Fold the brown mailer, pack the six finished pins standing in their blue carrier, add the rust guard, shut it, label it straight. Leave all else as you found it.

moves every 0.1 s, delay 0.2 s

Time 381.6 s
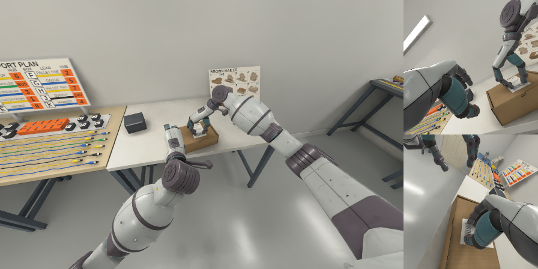C545 R495634390499600500400500492031t521532653i530583654m506584654e596603317 L468613351476577559529564429062t521483653i530401655m505401655e410650241 E493545

hold
Rm500500501
Ri501502501
R501503500
R501493500
R504483504500499500500
R507474511500496500500
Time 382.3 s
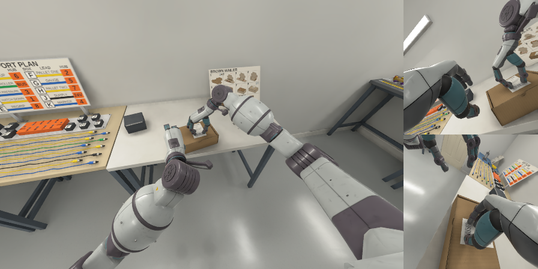C545 R496633389500600500400500492032t521532653i530584655m506584655e597603317 L468613350476577559529564429062t521483653i530401655m505401655e410650241 E493545

R511472515500494500500i499499500
R512472518500492500500
R510480515500494499500
R505491508
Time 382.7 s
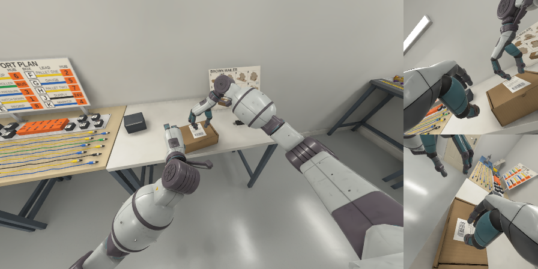C545 R500622395500600501401500484032t521532653i530584655m506584655e595596321 L468613350475577559529564429062t521483653i530401655m505401655e410650241 E493545

hold
hold
hold
hold
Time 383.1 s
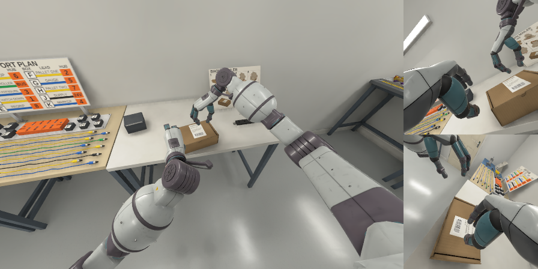C545 R501619397500600500402501482032t521532653i529584655m506584655e594594323 L468613350475577559529564429062t521483653i530401655m505401655e410650241 E493545

hold
R499501499
hold
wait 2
R495504504500492500500
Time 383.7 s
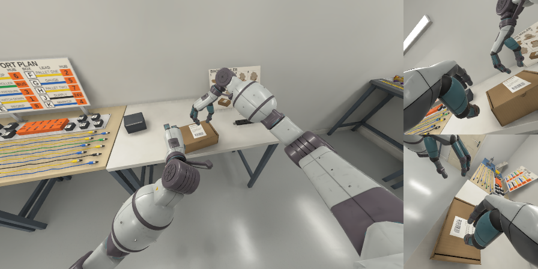C545 R501619396501600500402501482032t521532653i529584655m506584655e594594323 L468613350476577559529564429062t521483653i530401655m505401655e410650241 E493545

R489508508500485500500
R485511511499481500500
R486511511499481500500
R487510510500481500500
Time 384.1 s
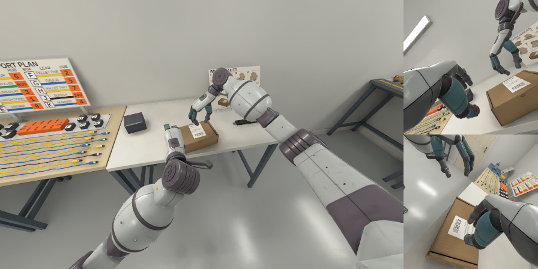C545 R497622399500600500406500466032t521532653i529584655m506584655e586593327 L468613350475577559529564429062t521483653i530401655m505401655e410650241 E493545

R488509510501481499500
R488509510500481499500
R487510510500482499500
R489513508500485499500
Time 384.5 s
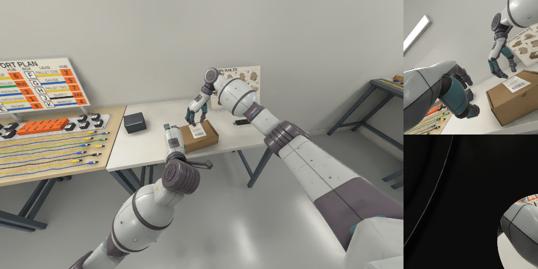C545 R492626403500600500419500441032t521532653i529584655m506584655e572588332 L468613350475577559529564429062t521483653i530401655m505401655e410650241 E493545

R492515506501489499500
R496517504
R499517502e495500501
R501513500 L501500500
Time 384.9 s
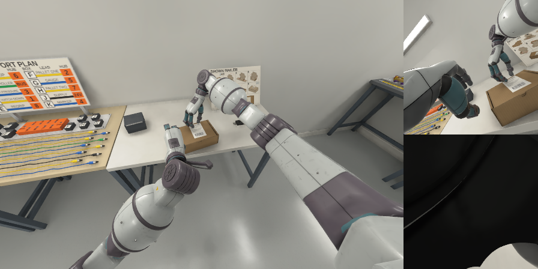C545 R489632406500600500430500429032t521532653i529584655m506584655e561584335 L468613350475577559529564429062t521483653i530401655m505401655e411650241 E493545

hold
hold
Ri501500500
Rm500501500
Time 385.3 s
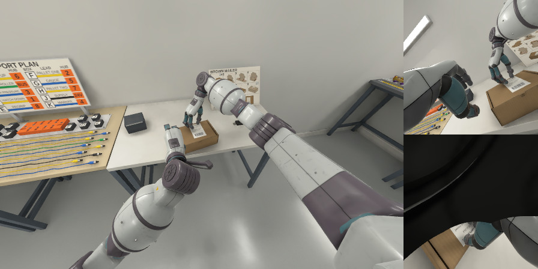C545 R488633406500600501430501429032t521531653i529583655m506583655e561584336 L468613351475577559529564429062t521483653i530401655m505401655e410650241 E493545

hold
R501507501t500501501
R502497501
R504486501499501500500t500499501i500503500m500503500
R514477501499505502500t500494500i500506500m500506500
R525475499498511504500t500491499i500509500m500508500
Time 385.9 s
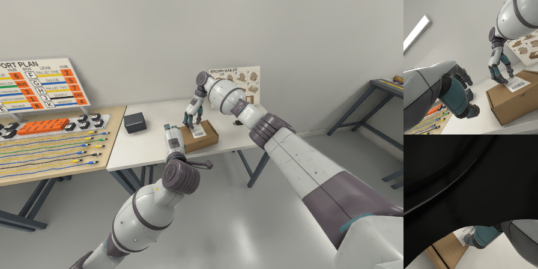C545 R489632406501600500429501429031t521532654i530584655m506584654e562583335 L468613350476577559529564429062t521483653i530401655m505401655e411650241 E493545

R536480498497515506500t500489499i500510500m500510500
R540484499497517507500t500489500i500511500m500510500
R541485500497518507500t500489500i500511500m500511500
R540486499497518506500t500490500i500509500m500509500e548510482
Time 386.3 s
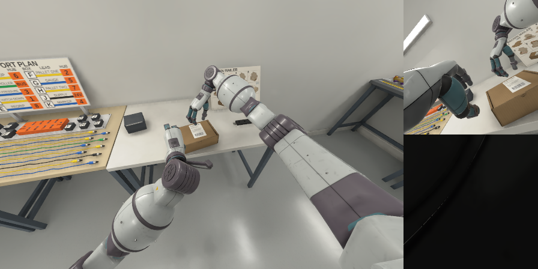C545 R497624406496600499421496439049t521524653i530593655m506593654e573585333 L468613351476577559529564429062t521483653i530401655m505401655e411650241 E493545

R540485498497518506500e547508481
R541484498497517506500e544507480
R541486498497517507500
R541485499497517507500
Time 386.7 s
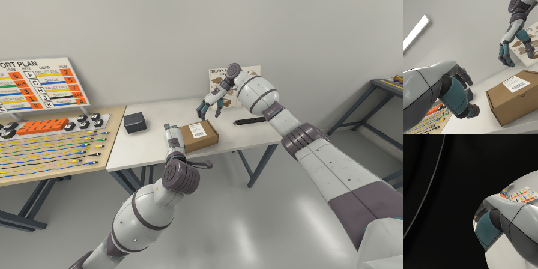C545 R515616405486599497408486464073t521511653i530605655m506605654e597590324 L468613350476577559529564429062t521483653i530401655m505401655e411650241 E493545

R540486499497518506500
R537486499497517506500
R524492499498510504500
R510497500
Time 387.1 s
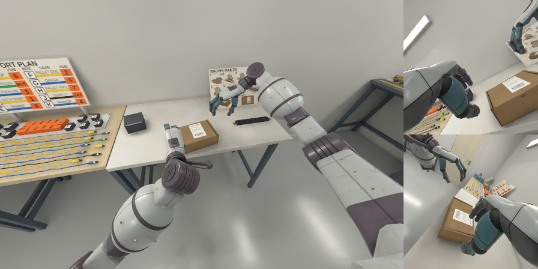C545 R529610405478598498404478485074t521511653i530605655m506605654e609592317 L468613350476577559529564429062t521483653i530401655m505401655e410650241 E493545

R500501500500500500500
hold
R499501500
hold
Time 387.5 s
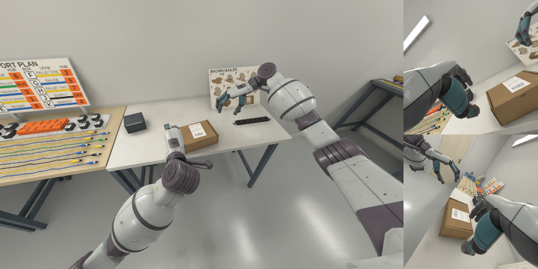C545 R536608405475597498403474494074t521511653i530605655m506605654e615593313 L468613350476577559529564429062t521483653i530401655m505401655e411650241 E493545

hold
hold
hold
hold
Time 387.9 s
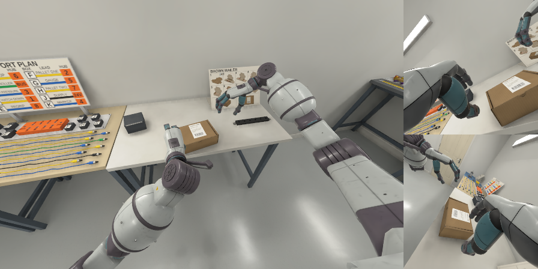C545 R535608405475597498403475494074t521511653i530605655m506605654e614593313 L468613350475577559529564429062t521483653i530401655m505401655e410650241 E493545

hold
hold
hold
hold
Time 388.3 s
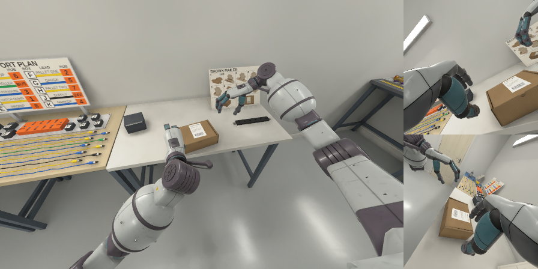C545 R535608405475597498403475494074t521511653i530605655m506605654e614593313 L468613350476577559529564429062t521483653i530401655m505401655e411650241 E493545

hold
hold
hold
hold
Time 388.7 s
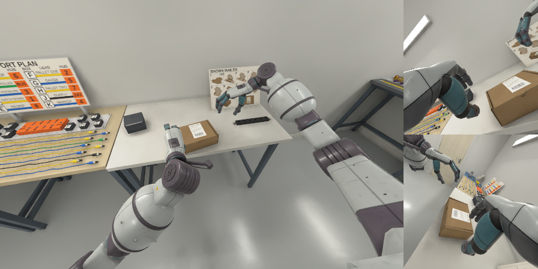C545 R535608405475597498403475494074t521511653i530605655m506605654e614593313 L468613350476577559529564429062t521483653i530401655m505401655e411650241 E493545

done
